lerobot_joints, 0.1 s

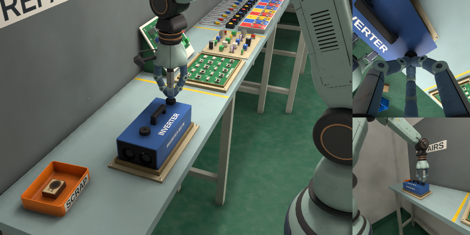R joints 16 7 107 4 55 50, 406 -113 116, 0 0 -100, 39 -92 0, 0, tips 0 -8 145, 6 3 145, -6 3 145. Torso joints 148. Base. Camera 48 700 613, 33 -77 -54, -92 -39 0
{"j1.pos": 15.7, "j2.pos": 7.4, "j3.pos": 107.0, "j4.pos": 3.7, "j5.pos": 54.8, "j6.pos": 49.7, "grip.pos": 0, "thumb_x.pos": 0.0, "thumb_y.pos": -8.1, "thumb_z.pos": 145.0, "index_x.pos": 6.1, "index_y.pos": 3.1, "index_z.pos": 144.7, "middle_x.pos": -6.5, "middle_y.pos": 3.2, "middle_z.pos": 144.7, "t1.pos": 147.7, "forward.pos": 0.0, "left.pos": 0.0, "turn_left.pos": 0.0}

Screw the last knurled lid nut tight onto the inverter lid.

{"j1.pos": 15.6, "j2.pos": 7.5, "j3.pos": 106.9, "j4.pos": 3.5, "j5.pos": 55.0, "j6.pos": 20.3, "grip.pos": 3, "thumb_x.pos": 0.0, "thumb_y.pos": -10.4, "thumb_z.pos": 146.3, "index_x.pos": 8.3, "index_y.pos": 4.8, "index_z.pos": 146.3, "middle_x.pos": -8.6, "middle_y.pos": 5.4, "middle_z.pos": 146.3, "t1.pos": 147.7, "forward.pos": 0.0, "left.pos": 0.0, "turn_left.pos": 0.0}
